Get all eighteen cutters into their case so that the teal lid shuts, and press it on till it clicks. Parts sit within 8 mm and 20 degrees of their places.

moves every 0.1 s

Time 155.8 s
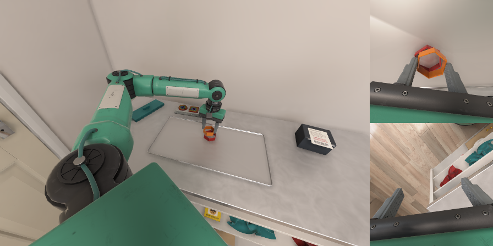C541 R644574210499600500434499575110e621543123 L532621379500600499415500552051e439560377 E548541

L502500554501506500500
L502499554501506499500
L503499553501506499500e515499504
L503499553501506500500e519498504
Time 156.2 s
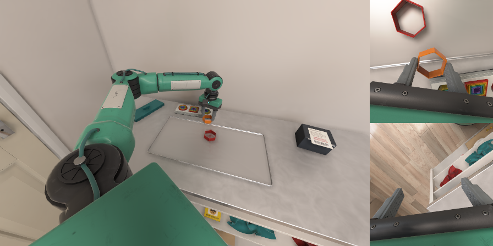C541 R644574210499600500434499575110e621543123 L533620403500600499420501560051e443560377 E548541

L503499554501506500500e523499504
L503501551501506500500
L502502547501506500500
L502503539501506500500
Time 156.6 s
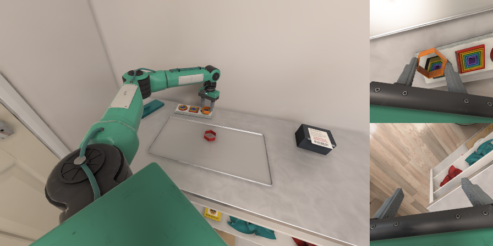C541 R644574210499600500434499575110e621543123 L535621425500600499426501567051e452560379 E548541

L502505529501506500500
L501506517501505500500
L500506507501503500500
L499504501
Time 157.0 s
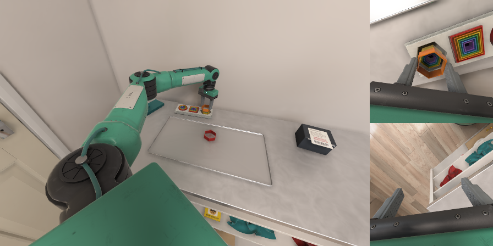C541 R644574210499600500434499575110e621543123 L535624432500600500430500571051e458562379 E548541

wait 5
L500499499
hold
hold
hold
L499500499
